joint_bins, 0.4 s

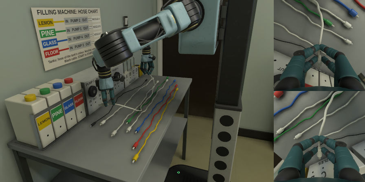R joints 60 66 -83 103 76 -74 -21, 424 -310 103, -5 3 -100, 51 86 0, 0, tips 19 -6 129, 19 5 130, -19 12 131, -19 -11 131. L joints 62 54 -86 106 72 -77 -6, 421 219 102, -5 -2 -100, -52 86 1, 0, tips 19 6 131, 19 -5 131, -19 -11 130, -19 12 130. Torso joints 801. Base. Camera -72 954 501, 39 -84 -37, -91 -40 -5

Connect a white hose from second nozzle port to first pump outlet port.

130 104 126 89 128 130 47 1 128 128 128 128 128 128 128 128 128 128 128 128 134 81 119 85 127 128 68 0 128 128 128 128 128 128 128 128 128 128 128 128 129 128 128 128
